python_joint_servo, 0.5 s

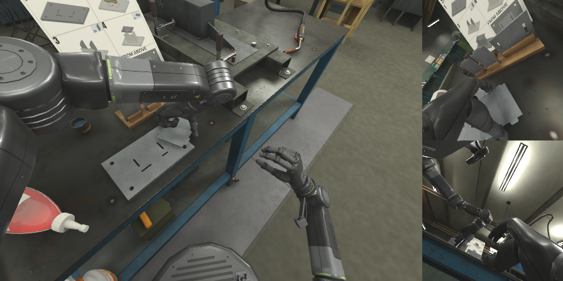R joints 0 9 19 97 141 -76 -104, 406 -216 1, 61 79 0, 0 0 100, 36, tips 15 21 125, 24 72 125, 6 72 125, -10 40 66, -22 39 59. L joints 111 -1 -109 78 -101 107 -47, 534 20 22, -8 11 -99, -49 -87 -5, 96, tips 15 9 124, 24 -103 125, 6 -104 125, -10 -40 66, -21 -39 59. Torso joints 135. Base. Head -8 42. Camera 179 -22 450, 56 -10 -82, -14 -99 2
right.servo_j([0.004, 0.148, 0.336, 1.693, 2.460, -1.329, -1.822])
right.gripper.move(0.036)
right.move_thumb(0.015, 0.021, 0.125)
right.move_index(0.024, 0.072, 0.125)
right.move_middle(0.006, 0.072, 0.125)
right.move_ring(-0.010, 0.040, 0.066)
right.move_little(-0.022, 0.039, 0.059)
left.servo_j([1.944, -0.011, -1.896, 1.356, -1.759, 1.864, -0.815])
left.gripper.move(0.096)
left.move_thumb(0.015, 0.009, 0.124)
left.move_index(0.024, -0.103, 0.125)
left.move_middle(0.006, -0.104, 0.125)
left.move_ring(-0.010, -0.040, 0.066)
left.move_little(-0.021, -0.039, 0.059)
torso.move(0.135)
base.move(0.000, 0.000, 0.000)
head.move(-0.141, 0.735)

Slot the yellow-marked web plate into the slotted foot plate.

right.move_index(0.024, 0.073, 0.125)
right.move_middle(0.006, 0.073, 0.126)
left.servo_j([1.942, -0.010, -1.897, 1.357, -1.760, 1.862, -0.814])
left.gripper.move(0.086)
left.move_thumb(0.015, 0.003, 0.124)
left.move_index(0.024, -0.098, 0.125)
left.move_middle(0.006, -0.099, 0.125)
left.move_ring(-0.010, -0.041, 0.065)
